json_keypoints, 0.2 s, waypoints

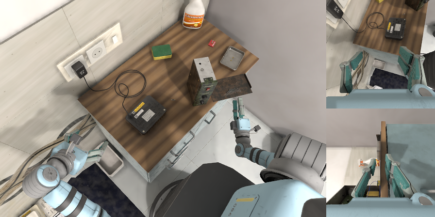R 185 -545 1, 56 -83 0, 0 0 -100, 24. L 531 22 224, 20 -63 -75, -98 -16 -13, 92. Camera 247 53 952, 20 -34 -92, -80 -59 4
{"right": {"points": [117.4, -446.1, 0.1, 185.0, -545.1, 22.8, 185.0, -545.3, -21.6]}, "left": {"points": [507.1, 97.8, 313.8, 476.4, 13.6, 216.2, 586.2, 31.2, 231.0]}}

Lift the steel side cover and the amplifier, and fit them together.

{"right": {"points": [126.1, -458.3, 1.9, 193.4, -557.7, 23.6, 193.6, -557.4, -20.9]}, "left": {"points": [507.7, 97.9, 313.4, 477.1, 13.4, 216.0, 586.9, 31.6, 230.4]}}
